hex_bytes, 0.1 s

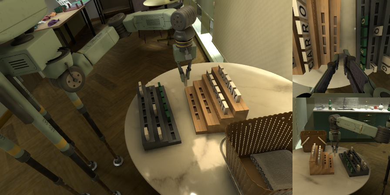R 93 431 599, -1 100 0, -100 -1 -2, 11. Base. Camera 1346, -13 65 75, 98 19 0

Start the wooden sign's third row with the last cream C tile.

7CB6F88267E680482AFF5800800800
